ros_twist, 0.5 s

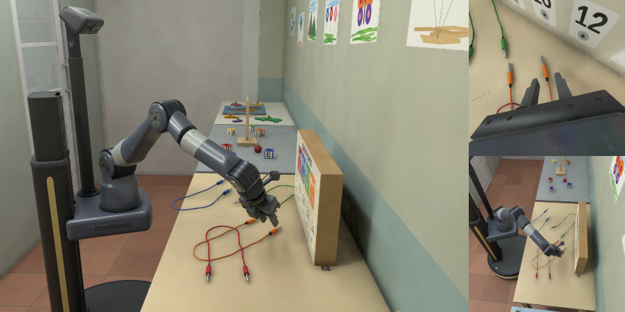R 486 -452 61, 50 32 -81, 53 -85 0, 34. Base. Camera 22 -1516 612, 30 91 -29, 95 -31 1

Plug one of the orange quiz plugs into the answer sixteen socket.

twist: {linear: {x: 0.035, y: 0.035, z: -0.077}, angular: {x: 0.00, y: 0.00, z: -0.02}}
gripper: {position: 0.034}
cmd_vel: {linear: {x: 0.000, y: 0.000}, angular: {z: 0.000}}
